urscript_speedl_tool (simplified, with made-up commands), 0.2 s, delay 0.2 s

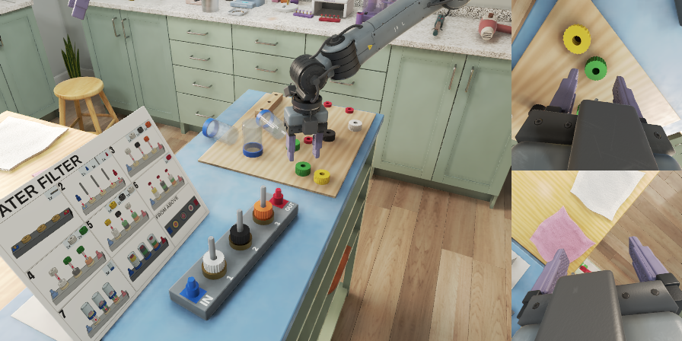R -470 286 1139, -44 88 -20, -42 0 91, 94. L 113 573 879, 0 100 0, -98 0 -19, 55. Base. Camera 638, -1 58 82, 100 1 0

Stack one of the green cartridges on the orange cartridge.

right: speedl(in_tool([0.000, 0.000, 0.000, 0.00, 0.00, 0.00]), a=5)
right: rq_move(0)
left: speedl(in_tool([0.001, -0.004, 0.071, 0.00, -0.02, 0.00]), a=5)
left: rq_move(106)
set_base([0.000, 0.000, 0.00])
